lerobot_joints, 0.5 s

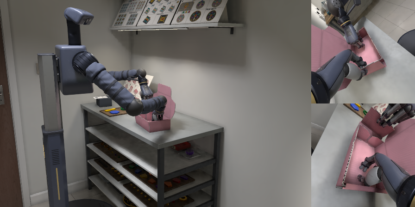R joints 41 30 -58 82 74 -57 -44, 521 -82 867, 0 0 -100, 23 97 0, 16, tips 16 30 124, 24 62 125, 6 60 124, -10 40 63, -21 39 57. L joints 54 33 -60 93 75 -78 -34, 514 103 977, -2 21 -98, -12 97 21, 0, tips 15 -38 124, 24 -50 125, 6 -52 126, -10 -41 56, -22 -42 51. Torso joints 809. Base. Camera -214 -1735 1457, 40 89 -23, 91 -41 0
{"right_j1.pos": 40.8, "right_j2.pos": 30.4, "right_j3.pos": -57.7, "right_j4.pos": 82.3, "right_j5.pos": 74.0, "right_j6.pos": -57.5, "right_j7.pos": -44.0, "right_grip.pos": 17, "right_thumb_x.pos": 15.9, "right_thumb_y.pos": 30.0, "right_thumb_z.pos": 123.9, "right_index_x.pos": 23.8, "right_index_y.pos": 62.5, "right_index_z.pos": 124.6, "right_middle_x.pos": 5.9, "right_middle_y.pos": 60.5, "right_middle_z.pos": 124.0, "right_ring_x.pos": -9.9, "right_ring_y.pos": 40.2, "right_ring_z.pos": 63.3, "right_little_x.pos": -21.1, "right_little_y.pos": 39.1, "right_little_z.pos": 57.3, "left_j1.pos": 54.3, "left_j2.pos": 33.0, "left_j3.pos": -60.1, "left_j4.pos": 92.7, "left_j5.pos": 74.5, "left_j6.pos": -77.7, "left_j7.pos": -34.2, "left_grip.pos": 0, "left_thumb_x.pos": 14.9, "left_thumb_y.pos": -38.1, "left_thumb_z.pos": 123.7, "left_index_x.pos": 24.2, "left_index_y.pos": -50.4, "left_index_z.pos": 125.2, "left_middle_x.pos": 5.9, "left_middle_y.pos": -51.9, "left_middle_z.pos": 125.6, "left_ring_x.pos": -9.9, "left_ring_y.pos": -41.3, "left_ring_z.pos": 56.4, "left_little_x.pos": -21.7, "left_little_y.pos": -41.8, "left_little_z.pos": 51.0, "t1.pos": 808.9, "forward.pos": 0.0, "left.pos": 0.0, "turn_left.pos": 0.0}

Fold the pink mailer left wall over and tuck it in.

{"right_j1.pos": 40.1, "right_j2.pos": 29.9, "right_j3.pos": -57.9, "right_j4.pos": 80.7, "right_j5.pos": 74.3, "right_j6.pos": -56.6, "right_j7.pos": -45.6, "right_grip.pos": 16, "right_thumb_x.pos": 15.5, "right_thumb_y.pos": 33.2, "right_thumb_z.pos": 122.8, "right_index_x.pos": 23.7, "right_index_y.pos": 63.5, "right_index_z.pos": 124.6, "right_middle_x.pos": 5.9, "right_middle_y.pos": 62.3, "right_middle_z.pos": 124.3, "right_ring_x.pos": -9.8, "right_ring_y.pos": 41.3, "right_ring_z.pos": 61.9, "right_little_x.pos": -20.6, "right_little_y.pos": 40.1, "right_little_z.pos": 54.5, "left_j1.pos": 46.6, "left_j2.pos": 41.6, "left_j3.pos": -54.2, "left_j4.pos": 91.1, "left_j5.pos": 86.2, "left_j6.pos": -68.3, "left_j7.pos": -49.3, "left_grip.pos": 0, "left_thumb_x.pos": 14.8, "left_thumb_y.pos": -36.9, "left_thumb_z.pos": 123.8, "left_index_x.pos": 24.1, "left_index_y.pos": -51.5, "left_index_z.pos": 125.2, "left_middle_x.pos": 6.0, "left_middle_y.pos": -53.0, "left_middle_z.pos": 125.6, "left_ring_x.pos": -9.9, "left_ring_y.pos": -41.7, "left_ring_z.pos": 55.8, "left_little_x.pos": -21.1, "left_little_y.pos": -41.0, "left_little_z.pos": 51.6, "t1.pos": 808.0, "forward.pos": 0.0, "left.pos": 0.0, "turn_left.pos": 0.0}
